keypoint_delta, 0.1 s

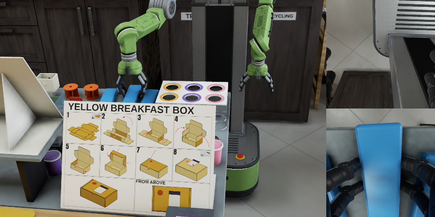R -168 808 1558, 0 100 0, 99 0 -15, 46, tips 18 -30 146, 18 31 146, -18 32 146, -18 -29 146. L 404 974 1876, 4 97 25, -99 0 17, 126, tips 18 74 147, 18 -74 147, -18 -74 147, -18 74 147. Base. Camera 1604, -3 50 87, 100 5 0

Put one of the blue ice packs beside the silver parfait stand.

R500498500514499499484499503t500525491i500463485m500463486r500535486 L500500500
